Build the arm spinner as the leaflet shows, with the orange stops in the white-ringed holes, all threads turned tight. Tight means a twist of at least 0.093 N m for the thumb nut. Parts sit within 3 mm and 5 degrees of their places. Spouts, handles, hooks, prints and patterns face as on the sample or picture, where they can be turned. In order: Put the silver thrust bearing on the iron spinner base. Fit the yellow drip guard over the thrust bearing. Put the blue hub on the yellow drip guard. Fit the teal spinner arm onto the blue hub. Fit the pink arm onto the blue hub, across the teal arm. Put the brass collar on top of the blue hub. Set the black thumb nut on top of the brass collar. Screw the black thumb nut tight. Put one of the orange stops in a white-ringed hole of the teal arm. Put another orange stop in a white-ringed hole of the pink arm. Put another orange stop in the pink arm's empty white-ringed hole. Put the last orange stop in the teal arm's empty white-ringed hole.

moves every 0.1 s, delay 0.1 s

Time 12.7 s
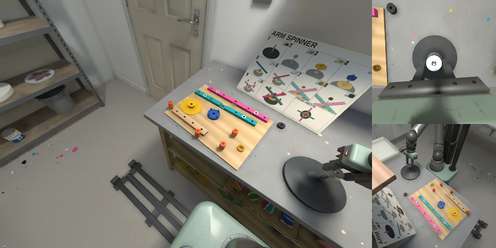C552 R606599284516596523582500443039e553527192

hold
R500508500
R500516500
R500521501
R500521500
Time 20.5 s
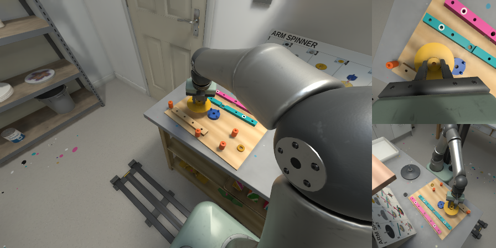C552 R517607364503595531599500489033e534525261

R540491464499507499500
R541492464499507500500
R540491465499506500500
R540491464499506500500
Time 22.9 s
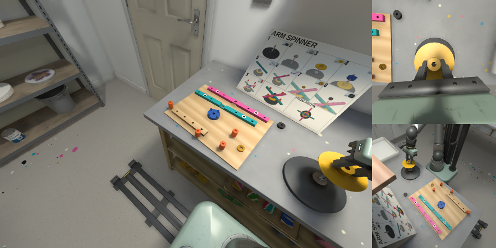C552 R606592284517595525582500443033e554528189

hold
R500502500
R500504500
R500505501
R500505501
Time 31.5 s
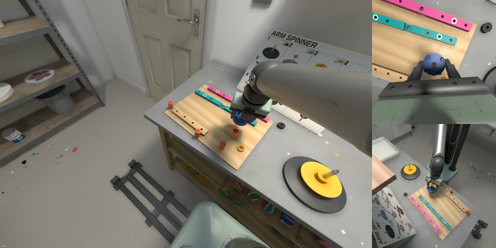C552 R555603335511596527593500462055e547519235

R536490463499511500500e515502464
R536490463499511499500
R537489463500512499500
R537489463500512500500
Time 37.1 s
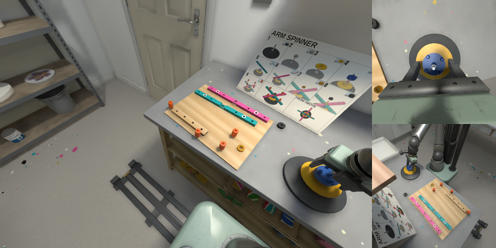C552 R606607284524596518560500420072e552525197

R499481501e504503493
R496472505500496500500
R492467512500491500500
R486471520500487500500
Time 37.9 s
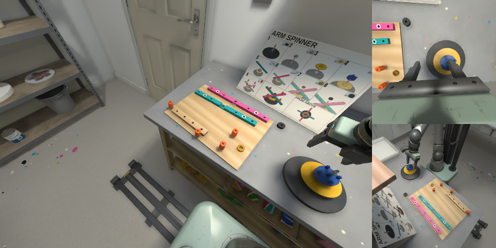C552 R598590297518596523579500439072e557525198

R476503535501483501500
R475504535501482500500
R475505534500482500500
R476505534500483500500
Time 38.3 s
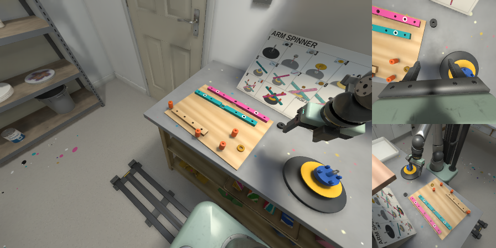C552 R587591312511595527593500462072e559522209

R476505534501483500464
R475505534501483500500
R475505534500483500500
R476505533500482500500
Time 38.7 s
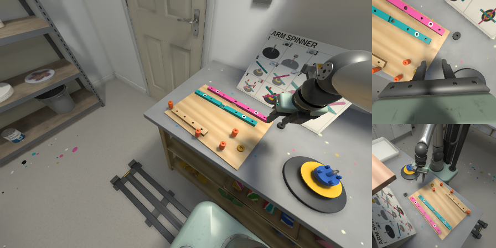C552 R576593328504595530599500488036e556520223

R476505533501482501500
R475505534501483501500
R475505534500483500500
R475506533500482500500
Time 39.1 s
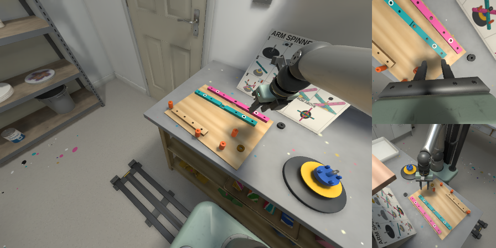C552 R565595343495595530599500515036e547519239

R476506533501482500500e478508536
R476505533501483500500
R475505534501483500500
R476507533500483500500
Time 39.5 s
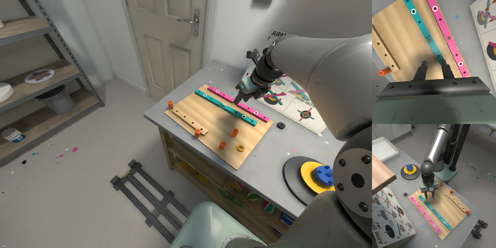C552 R554598358488595527591500541036e538523256

R476508532500483500500
R476511531501483501500
R478514529501483501500
R485516521500487500500
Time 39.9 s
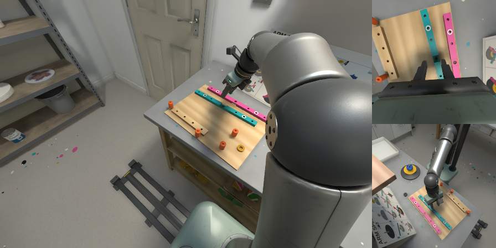C552 R543602372481595523577500564036e534530272

R491516513500492500500
R496509505
R499503501
hold
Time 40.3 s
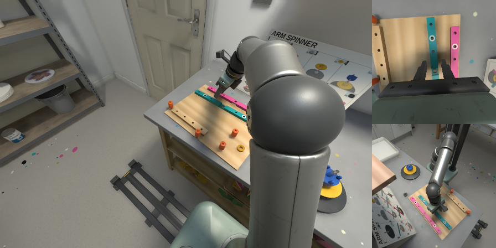C552 R538608379477595520567501574036e533535280

R500500500
R500502500
R500509500e496502501
R500518499
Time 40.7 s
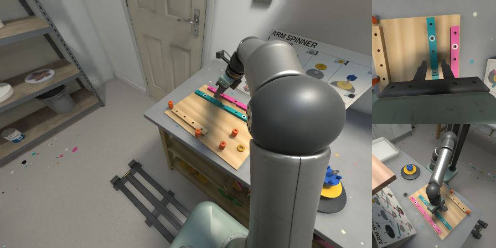C552 R538608379477595520568500574036e533535280

R500523499
R500523500
R500518500
R500512500
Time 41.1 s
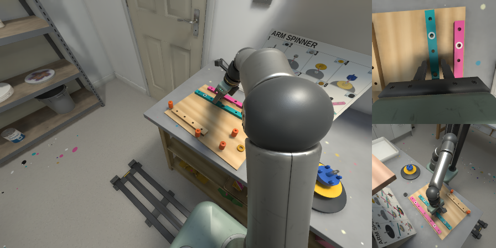C552 R538617378477595520568500574036e532536282

R500506500
hold
hold
R500499500501500500477
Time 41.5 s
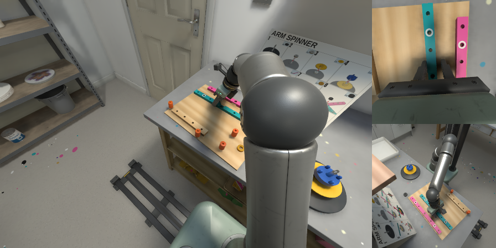C552 R538620378477595520568501574036e532537283

hold
R500500500
hold
hold
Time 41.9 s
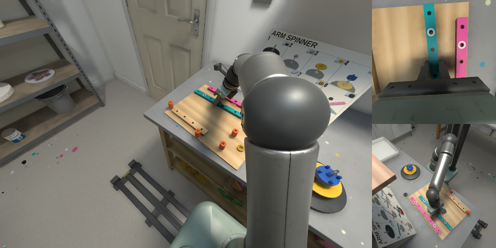C552 R538620378477595521568500574023e532536282

hold
R501492500
R501482499
R505473490500501500500
R511469480500503500500
R517472468500504500500e506481468
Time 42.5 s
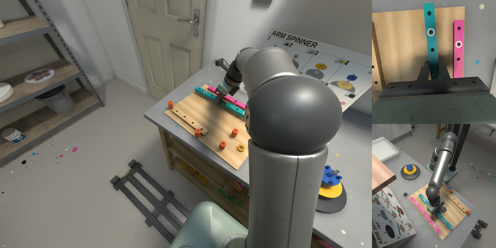C552 R539613376477595521568500573023e533534279

R521479461499505500500
R523484457499505500500
R524487457499506500500
R524489457500506500500
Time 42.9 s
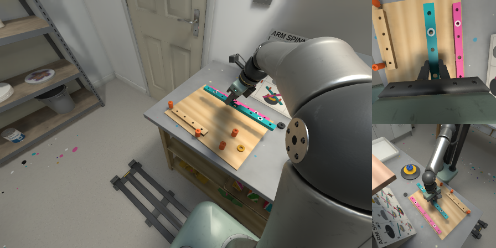C552 R548603360479595523573500568023e537525262

R525490457500505499500
R527489457499505499500
R527489458499505500500
R529489459499505500500
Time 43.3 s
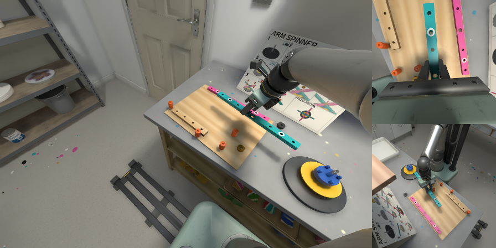C552 R559598341482595525579499561023e546520242

R530490460500506500500
R531490461500506500500e519502459
R532489462499505500500e517504462
R534489464499505500500
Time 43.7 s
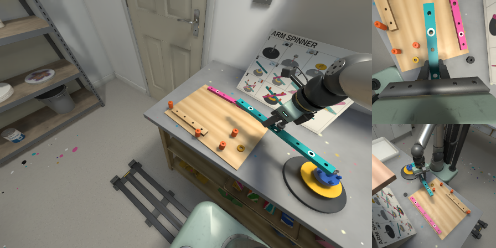C552 R572594323483595527584500554023e555520223

R535489465500505500500
R536490465500506500500
R536492465499506500500
R536497467499505500500
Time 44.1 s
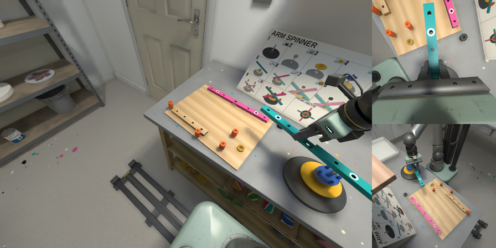C552 R587589307485595528588500547023e559522209

R533503470500505499500
R522511479500504499500
R511515489
R505510496499501500500e503501498
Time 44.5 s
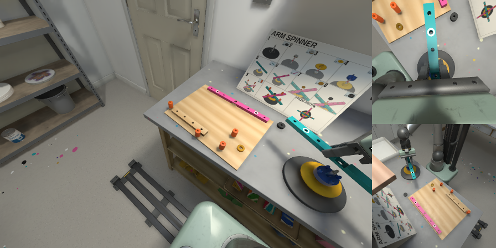C552 R601590294488595529591500541023e559524202

Re503501498
R500500500
hold
hold
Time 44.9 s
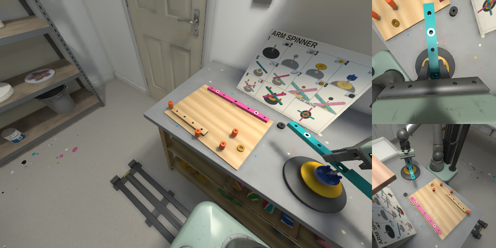C552 R602593293488595528592500540023e560524202

R499502499
R499503497501500500500
R500502497
hold
hold
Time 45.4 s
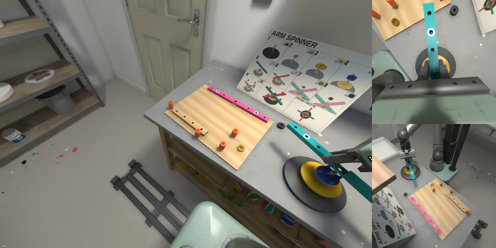C552 R602594292488595529592500540023e560525200

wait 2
R501501500
R501502500
R500504500
R500505500
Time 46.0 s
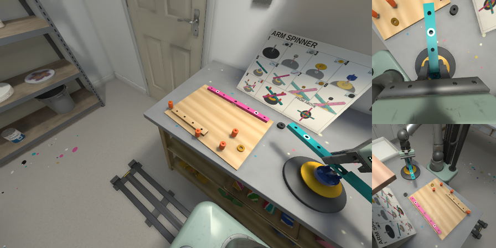C552 R602595292488595529592500540023e560525200

R500505500
R500505500
R500505500
R500504500
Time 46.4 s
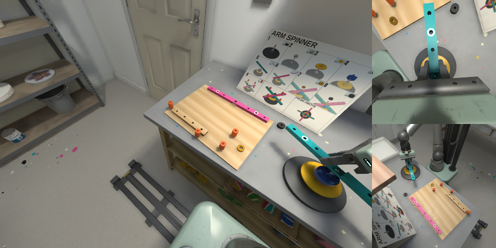C552 R602597292488595529592500540023e561524201

R500503500
R500503500
R499505500
R499507500
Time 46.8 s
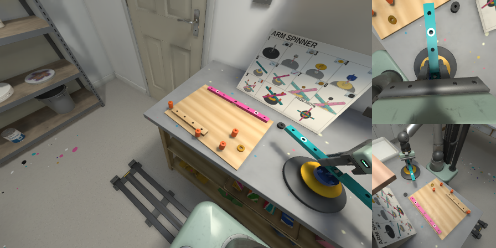C552 R602598292488595529592500540023e561524202

R499507500
R499506500
R500506500
R500505500
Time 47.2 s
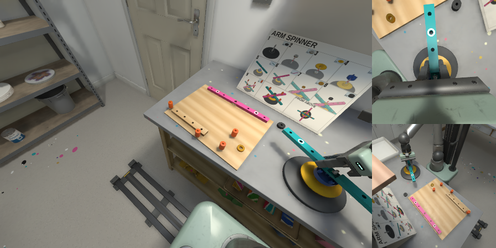C552 R602601292488595529592500540023e561524202

R500505500
R500505500
R500503500
hold
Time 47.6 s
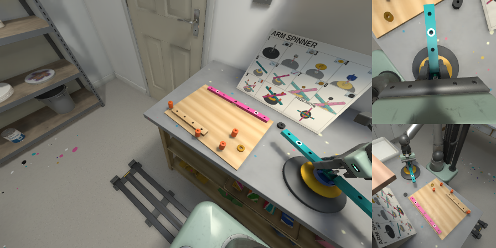C552 R602603292488595529592500540023e561524202

hold
R499500500500500500511
hold
R500500500
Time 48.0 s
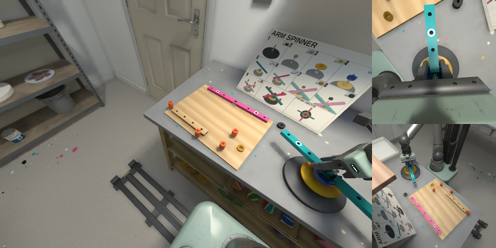C552 R602604292488595529592500540034e561524202

hold
hold
hold
hold
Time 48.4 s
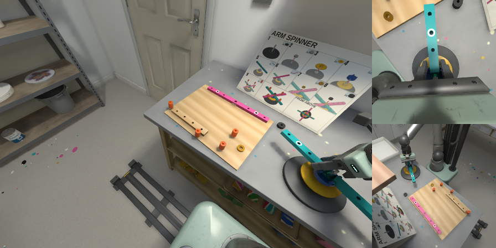C552 R602604292488595529592500540034e561524202

hold
R500492500
R498483503
R492479516500499500500
R485480530499496500500
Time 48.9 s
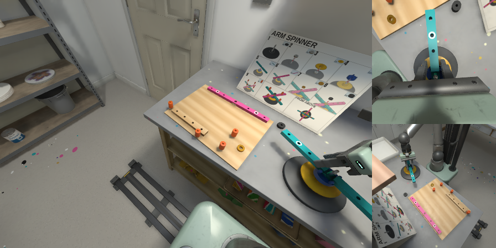C552 R601599294488595529592500540034e560524202

R480489540499495500500
R477497545500495500500
R476503547501495500500
R477505546501494500500
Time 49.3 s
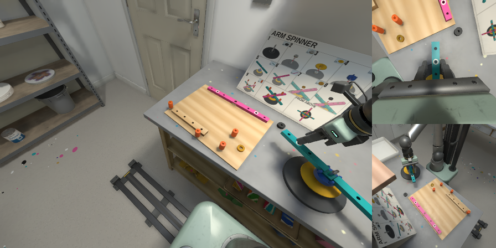C552 R592595311486595527588500547034e559521215

R477506546500494500500
R477506546500495500503
R477507545500495500500
R477507545501495500500
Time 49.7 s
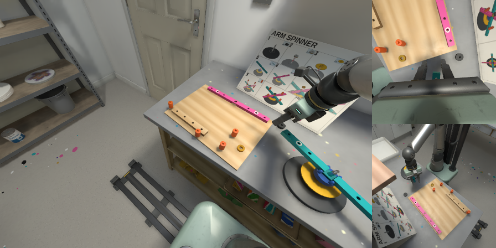C552 R582597332484595525584500554037e550519237

R476506546501495500500e477510547
R477506546500494501500
R476506546500494500500
R478507545501495500500
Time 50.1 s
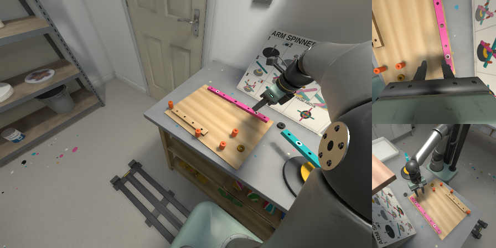C552 R571600353481595523579501561037e540524259

R477506545501495500500
R478507546500495500500
R477508544500495500500e491524538
R479510541501495500500e492524535
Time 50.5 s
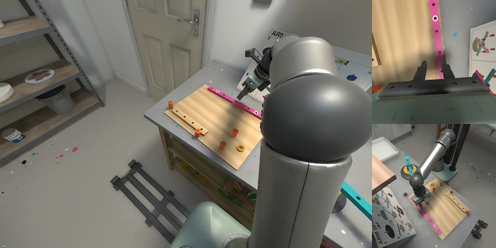C552 R561603373479595522574500568037e536532277

R484510531501496500500
R490510520
R496506510
hold
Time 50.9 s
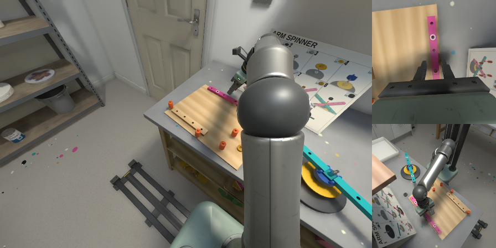C552 R555608385479595521571500571037e534541289

hold
hold
R499509500
R499518500
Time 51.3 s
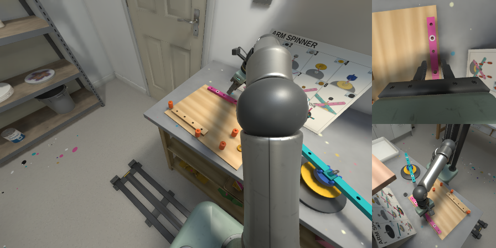C552 R555608385479595522571500571037e534541290

R499523500
R501522500
R501518499
R500512499
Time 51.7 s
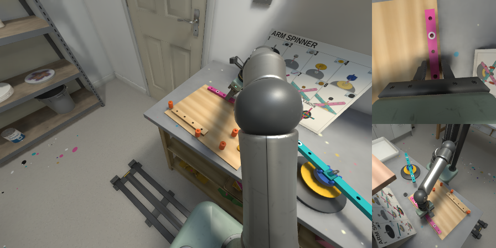C552 R555618385478595521571500571037e533543291

hold
hold
R500500500500500500476
hold
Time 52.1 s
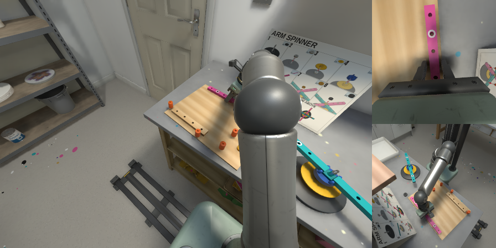C552 R555620385479595522571500571034e533543291

hold
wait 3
R500490500
R501479500e499497496
R503465496500505500500e499492490
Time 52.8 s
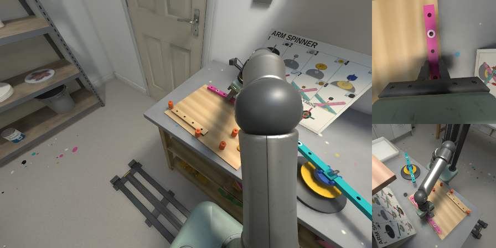C552 R555617385478595522571500571023e533543291

R506456491500511501500e499487483
R513454481500517500500
R519462472500523500500
R523472463500525500500
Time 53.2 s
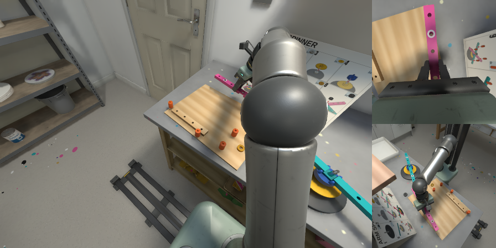C552 R559599379483595526584500555023e533537283

R528482458499525500500
R529491455499526500500e503479458
R530496453500526500500e505481456
R530497453500526500500
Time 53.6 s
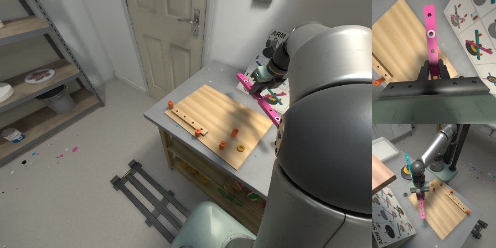C552 R571592360494595531598500517023e533527265

R530497453499525500500
R527497457499523500500
R524499461499521500500
R524500461498521500500e558500450
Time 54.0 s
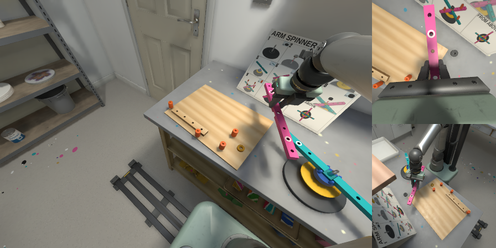C552 R584591340505595530598501481023e544520243

R528498457499523500500
R529495453500525499500
R529496452500526500500
R529497452499526500500e507506463
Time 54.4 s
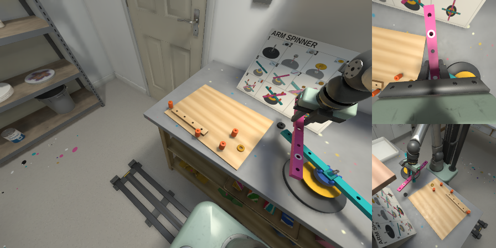C552 R596590321516595527585501447023e564521221

R530498451499526500500e503507466
R529499451499526500500e497506469
R528502452499526500500e493505474
R524506459499522500500e492504481
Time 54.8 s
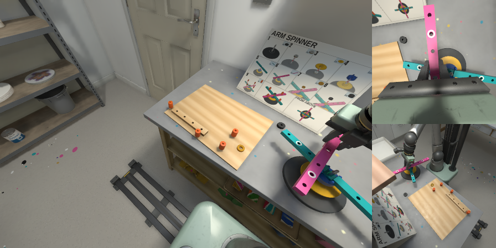C552 R609589299525595518558500418023e566524205

R517510472500515500500
R509510485500508500500
R504505494499503500500
hold
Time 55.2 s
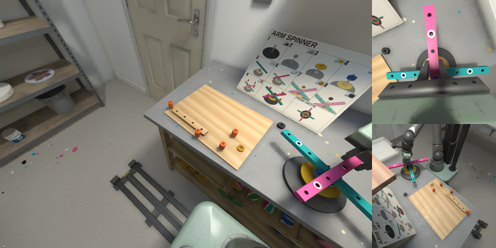C552 R615593288528595513540500408023e563526198

R499500500500500500500
R499500500
hold
hold
R499502500
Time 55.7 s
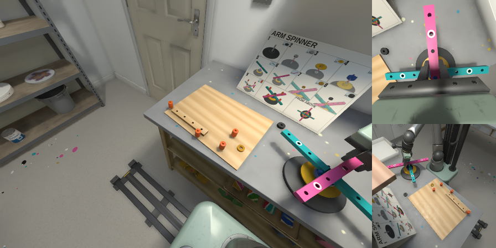C552 R615593288528595512540500408023e563526198

R499505500
R500505500
R500505500
R500506500
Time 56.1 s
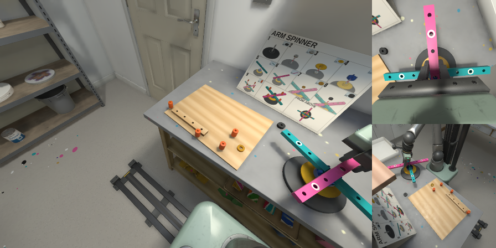C552 R615595288528595512540500408023e563525199

R500506500500501500500
R500504500
R500503500
R500503500
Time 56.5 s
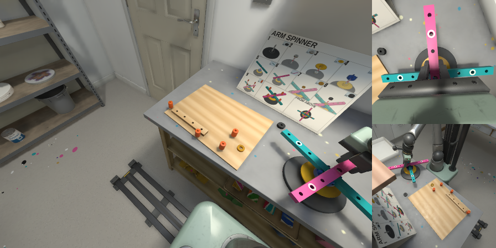C552 R615597288528595512539500408023e562525200

R500504500
R500504500
R499505500
R499505500
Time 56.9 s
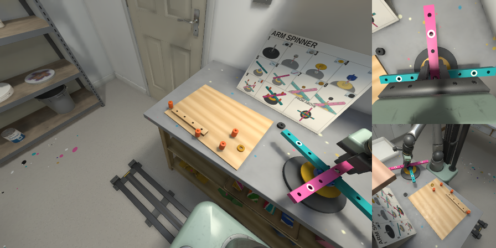C552 R615599288528595512539500408023e562525200

R499505499
R499506500
R500505500
R500506500e503501500
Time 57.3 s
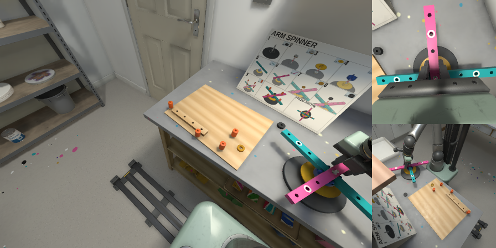C552 R615602288528595512539500408023e562525201

R500505500
R500503500
hold
hold
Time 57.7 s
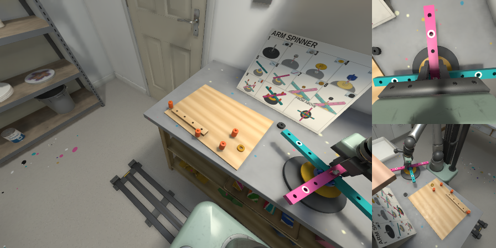C552 R614604288528595512539500408023e562525201

R500500500500500500511
hold
hold
hold
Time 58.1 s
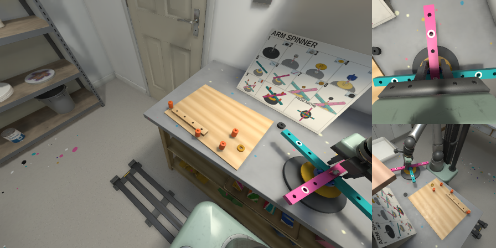C552 R614604288528595512539500408034e562525201

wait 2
R500491500
R498481501500499500500
R487474506500494500500
R474472513500488500500
